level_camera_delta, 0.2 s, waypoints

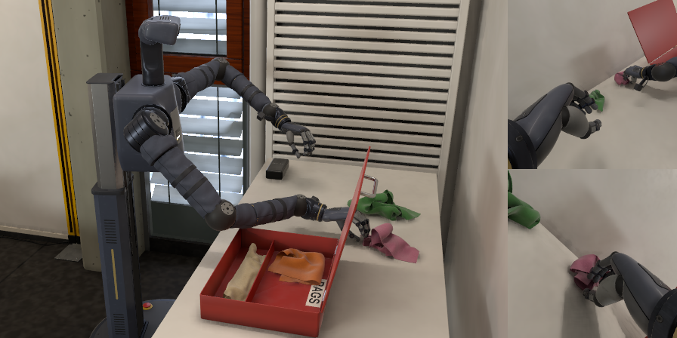R 351 920 1700, 61 73 -31, 74 -66 -13, 19, tips 15 30 125, 21 64 126, 4 64 125, -13 65 122, -28 67 109. L 183 780 2075, 22 85 -48, -76 46 46, 20, tips 15 -29 124, 21 -64 126, 4 -64 125, -12 -65 122, -28 -67 109. Base. Camera 1747, 0 38 93, 100 0 0

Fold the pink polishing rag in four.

R508500502500500500500t500500500i500500500m500500500r500500500l500500500 L500500500500500500499t500501500i500499500r499500499 B500500500
